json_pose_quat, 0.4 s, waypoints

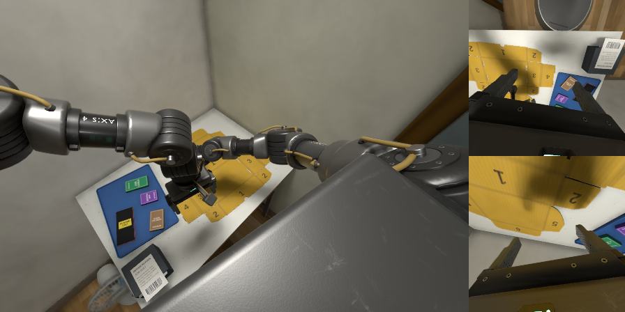R 648 -142 92, 60 5 -80, -46 84 -29, 110. L 380 -76 269, 0 0 -100, 0 100 0, 110. Base. Head -33 54. Camera 112 -41 828, 49 -32 -81, -55 -84 0
{"right": {"position": [0.648, -0.142, 0.092], "rotation": [0.312, -0.274, 0.908, -0.065], "gripper": 0.110}, "left": {"position": [0.380, -0.076, 0.269], "rotation": [0.001, 0.000, -1.000, -0.001], "gripper": 0.110}, "base": [0.000, 0.000, 0.000], "head": [-0.579, 0.942]}

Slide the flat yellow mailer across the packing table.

{"right": {"position": [0.648, -0.141, 0.092]}, "left": {"rotation": [0.000, 0.000, -1.000, -0.001]}, "base": [0.000, 0.000, -0.224]}
